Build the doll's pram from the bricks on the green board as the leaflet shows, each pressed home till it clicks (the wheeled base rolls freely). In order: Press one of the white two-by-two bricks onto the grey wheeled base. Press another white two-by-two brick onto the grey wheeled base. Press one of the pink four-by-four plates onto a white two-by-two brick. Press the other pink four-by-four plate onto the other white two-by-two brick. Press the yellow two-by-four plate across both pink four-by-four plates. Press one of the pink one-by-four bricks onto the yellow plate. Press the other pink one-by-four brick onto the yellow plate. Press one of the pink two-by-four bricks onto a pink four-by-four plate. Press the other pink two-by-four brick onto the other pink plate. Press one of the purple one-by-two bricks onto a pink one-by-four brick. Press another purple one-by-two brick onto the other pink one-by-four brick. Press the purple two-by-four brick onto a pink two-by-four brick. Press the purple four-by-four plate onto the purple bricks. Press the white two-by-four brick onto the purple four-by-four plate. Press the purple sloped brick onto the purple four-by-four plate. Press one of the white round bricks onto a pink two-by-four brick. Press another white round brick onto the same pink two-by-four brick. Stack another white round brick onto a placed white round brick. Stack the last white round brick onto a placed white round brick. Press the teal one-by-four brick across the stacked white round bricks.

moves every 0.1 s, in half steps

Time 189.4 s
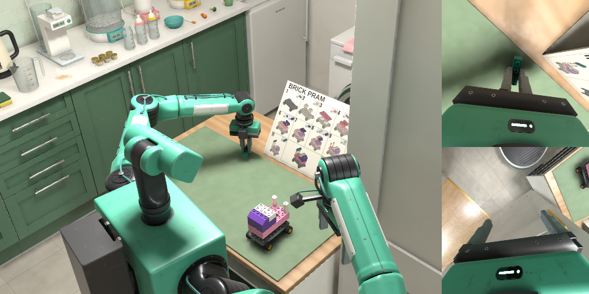C536 R550741486500600500471500596110e561718399 L500816689500600500597500474014e414745657

L515452433500482500500e497474498
L521458411500474500500
L524464401499470502500
L526466397499468502500
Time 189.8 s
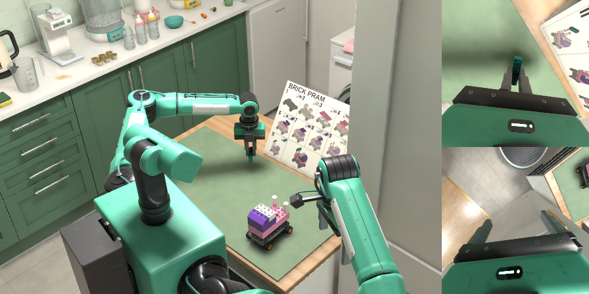C536 R550741485500600500471500596110e561717398 L505807670500600500600500493014e413740657

L527468396497468501500e522482498
L525468395498470499500e527476497
L527468396500470500500
L524468397500468500500
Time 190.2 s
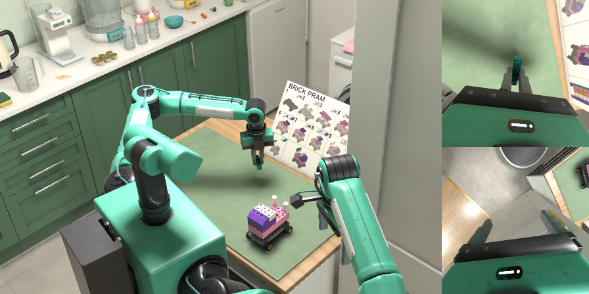C536 R550741485500600500471500596110e561717399 L511801647501600500599499517014e418736656

L526468397498468499500
L526468397498470499500e548478493
L524468397499470502500e554472489
L523468398499468502500e558472487
